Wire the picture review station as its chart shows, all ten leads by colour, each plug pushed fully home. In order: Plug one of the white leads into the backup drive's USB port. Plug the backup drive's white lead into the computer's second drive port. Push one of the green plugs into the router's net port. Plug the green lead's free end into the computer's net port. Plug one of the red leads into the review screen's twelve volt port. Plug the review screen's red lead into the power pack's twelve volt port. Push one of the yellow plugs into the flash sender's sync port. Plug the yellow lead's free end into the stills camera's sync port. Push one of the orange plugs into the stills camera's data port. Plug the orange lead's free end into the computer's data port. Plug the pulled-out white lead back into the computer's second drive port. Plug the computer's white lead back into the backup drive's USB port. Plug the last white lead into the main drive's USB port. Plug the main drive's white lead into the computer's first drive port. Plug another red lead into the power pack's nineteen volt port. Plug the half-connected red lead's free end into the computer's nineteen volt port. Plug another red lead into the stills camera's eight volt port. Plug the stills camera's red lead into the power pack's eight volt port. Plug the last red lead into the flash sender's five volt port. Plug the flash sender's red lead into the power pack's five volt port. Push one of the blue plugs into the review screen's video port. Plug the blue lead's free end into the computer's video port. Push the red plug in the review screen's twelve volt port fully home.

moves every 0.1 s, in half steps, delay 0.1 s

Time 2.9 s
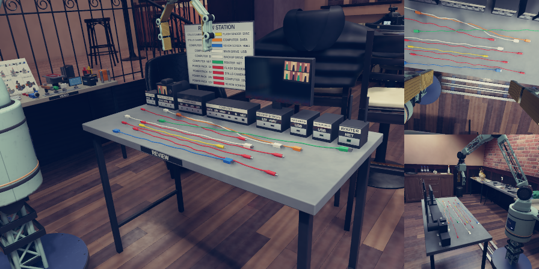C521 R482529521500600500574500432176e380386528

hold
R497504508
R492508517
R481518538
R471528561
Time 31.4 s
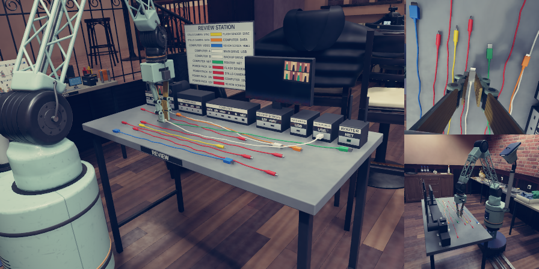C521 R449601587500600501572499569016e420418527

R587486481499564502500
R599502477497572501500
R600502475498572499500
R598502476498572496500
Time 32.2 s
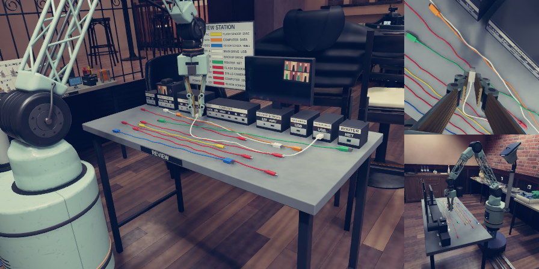C521 R490599577498600501596502471016e443423520

R599504477498568496500
R598510483498556496500
R595518491498542496500
R581524499499522494500
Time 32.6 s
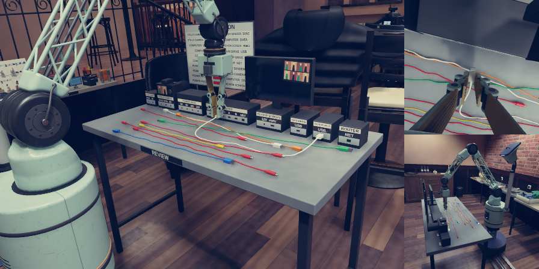C521 R511601573497600500575502434016e456429519

R563526504
R538522507
R519518507500500496500
R506510506
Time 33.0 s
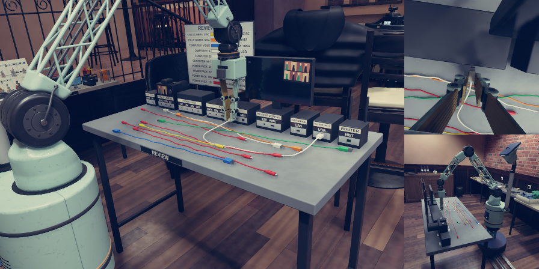C521 R520606574499600500573501432016e462434521

hold
hold
R500500500
hold
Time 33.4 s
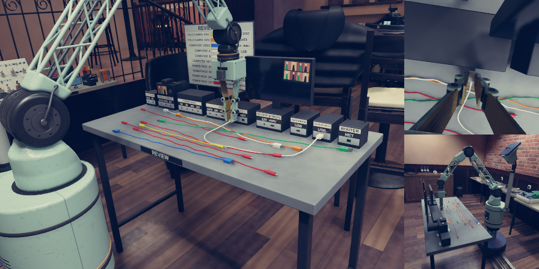C521 R520606575500600500573500432016e462434522

R504500505
R506500509
R507500511
R510500511
R510500511
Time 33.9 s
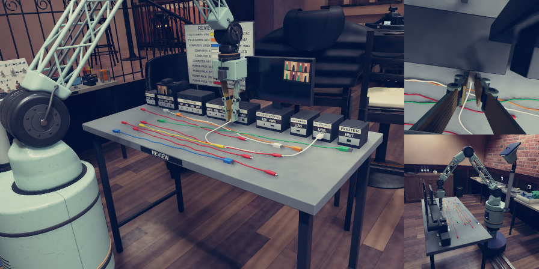C521 R522606576500600499573500432016e463435523

R511500512
R513502513
R515502514
R510502511
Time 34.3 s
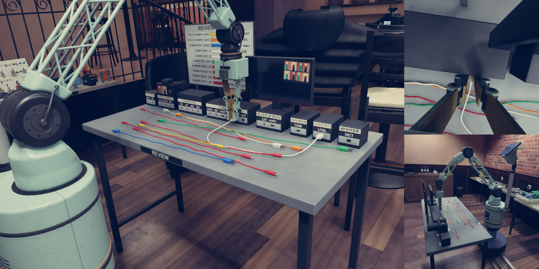C521 R523606578499600499573500432016e464437524

hold
hold
R505502503
R499502497
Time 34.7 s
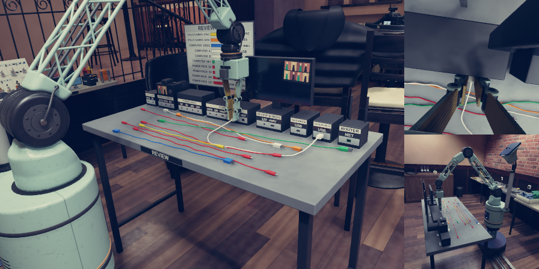C521 R523606578499600499573500432016e463436524

R498502496
hold
hold
R498500499499500502514
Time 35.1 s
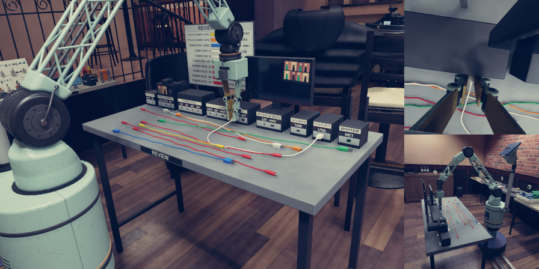C521 R523606578500600500573500432016e463436523

R497500498500500500508
hold
hold
R501494498
